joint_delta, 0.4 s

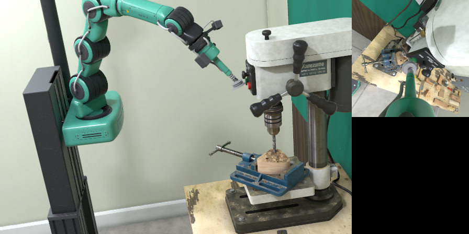R joints 39 21 -8 88 21 45 86, 568 -323 429, 60 -16 -78, 52 -67 54, 40. Torso joints 902. Camera 413 -1923 1094, -3 91 -42, 99 -2 -12

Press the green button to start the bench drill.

R480536501464484489525500
